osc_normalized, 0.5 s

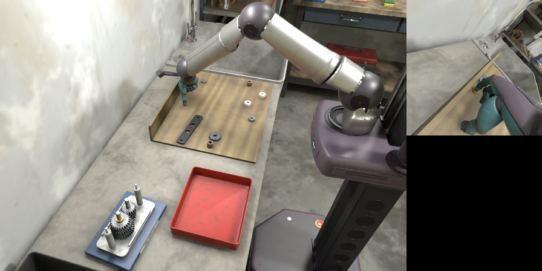R 642 -275 886, 0 0 -100, 20 -98 0, 48, tips 15 3 124, 15 91 125, 7 43 74, -10 40 66, -21 39 60. Base. Camera 357 810 1697, 13 -72 -68, -98 -20 1

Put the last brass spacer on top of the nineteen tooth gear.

[-0.075, 0.176, -0.003, 0.000, 0.001, -0.013, 0.00, 0.000, 0.000, 0.000, 0.000, 0.000, 0.000, 0.000, 0.000, 0.000, 0.000, 0.000, 0.000, 0.000, 0.000, 0.000, 0.000, 0.000, 0.000]
